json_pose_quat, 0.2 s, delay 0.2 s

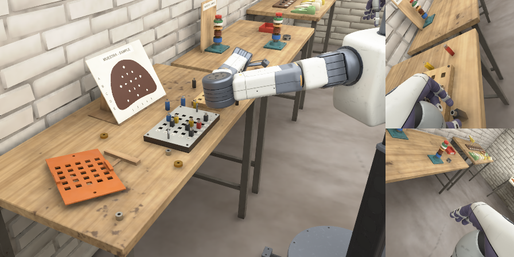R 398 -340 328, 0 0 -100, 88 -48 0, 96, tips 15 -12 123, 21 106 124, 4 106 125, -13 107 122, -28 104 102. L 514 249 52, 0 0 -100, -91 41 0, 13, tips 15 -27 125, 15 -67 126, 6 -43 74, -10 -40 66, -21 -39 59. Base. Camera -732 1107 726, 77 -40 -49, -46 -89 0
{"right": {"position": [0.398, -0.340, 0.328], "rotation": [0.001, 0.859, 0.512, 0.001], "gripper": 0.096, "thumb": [0.015, -0.012, 0.123], "index": [0.021, 0.106, 0.124], "middle": [0.004, 0.106, 0.125], "ring": [-0.013, 0.107, 0.122], "little": [-0.028, 0.104, 0.102]}, "left": {"position": [0.514, 0.249, 0.052], "rotation": [0.002, -0.544, 0.839, -0.001], "gripper": 0.013, "thumb": [0.015, -0.027, 0.125], "index": [0.015, -0.067, 0.126], "middle": [0.006, -0.043, 0.074], "ring": [-0.010, -0.040, 0.066], "little": [-0.021, -0.039, 0.059]}, "base": [0.000, 0.000, 0.000]}

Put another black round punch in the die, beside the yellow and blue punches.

{"left": {"position": [0.514, 0.249, 0.041], "rotation": [0.002, -0.544, 0.839, 0.000], "index": [0.015, -0.067, 0.125], "ring": [-0.010, -0.041, 0.067]}}
